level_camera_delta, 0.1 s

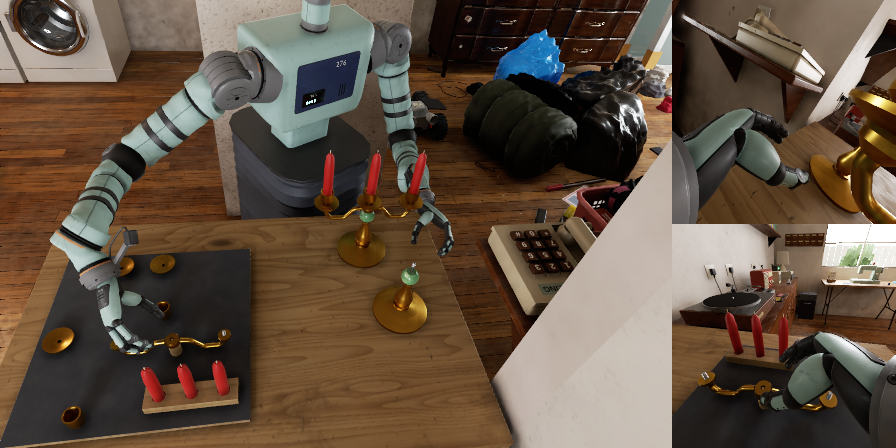R -278 697 407, 69 72 -3, -5 0 -100, 47, tips 13 9 104, 17 69 105, 4 69 105. L 268 723 669, -40 30 -87, -91 0 41, 52, tips 13 -7 105, 18 -72 105, 4 -72 105. Base. Camera 790, 5 71 71, 100 -7 0

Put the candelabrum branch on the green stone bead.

R503504500500500500499t500502500i500499500m500499500 L500500500t500500500i500500499m500500500 B500500500
